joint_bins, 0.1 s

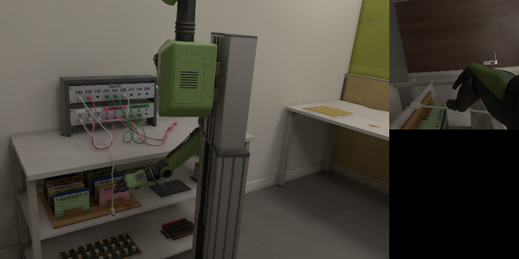R joints -41 12 88 24 -44, 258 -250 636, 67 -43 -60, 67 70 25, 18, tips 15 24 124, 15 70 125, 7 44 74, -10 40 66. Torso joints 681. Base. Camera 241 1099 1352, -21 -93 -30, -98 20 7

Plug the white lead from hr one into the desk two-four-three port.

128 128 128 128 128 47 128 128 128 128 128 128 128 128 128 128 128 128 120 128 128 128
